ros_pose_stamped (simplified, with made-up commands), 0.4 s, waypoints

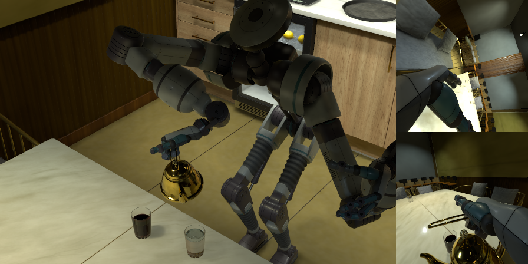R 702 27 971, 60 18 -78, 50 -85 18, 0, tips 84 118 99, 32 58 73, 7 55 67. L 623 599 1134, 72 -69 11, -67 -64 38, 119, tips 21 13 152, 30 -130 154, 6 -130 154. Camera 1730 1066 2050, -63 -56 -54, -65 76 -2
right_pose: {position: {x: 0.7019, y: 0.0271, z: 0.9710}, orientation: {x: 0.903, y: 0.275, z: 0.329, w: 0.002}}
right_gripper: {position: 0.0000}
right_thumb: {thumb_x: 0.0843, thumb_y: 0.1175, thumb_z: 0.0986}
right_index: {index_x: 0.0322, index_y: 0.0581, index_z: 0.0729}
right_middle: {middle_x: 0.0069, middle_y: 0.0551, middle_z: 0.0670}
left_pose: {position: {x: 0.6233, y: 0.5990, z: 1.1345}, orientation: {x: 0.655, y: -0.123, z: 0.625, w: 0.406}}
left_gripper: {position: 0.1190}
left_thumb: {thumb_x: 0.0214, thumb_y: 0.0135, thumb_z: 0.1519}
left_index: {index_x: 0.0299, index_y: -0.1296, index_z: 0.1536}
left_middle: {middle_x: 0.0058, middle_y: -0.1301, middle_z: 0.1545}

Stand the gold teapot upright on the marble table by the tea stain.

right_pose: {position: {x: 0.7289, y: -0.0527, z: 0.9749}, orientation: {x: 0.903, y: 0.238, z: 0.358, w: 0.011}}
right_thumb: {thumb_x: 0.0836, thumb_y: 0.1178, thumb_z: 0.0988}
right_index: {index_x: 0.0329, index_y: 0.0594, index_z: 0.0705}
right_middle: {middle_x: 0.0069, middle_y: 0.0575, middle_z: 0.0666}
left_pose: {position: {x: 0.6228, y: 0.5985, z: 1.1352}, orientation: {x: 0.655, y: -0.123, z: 0.625, w: 0.405}}
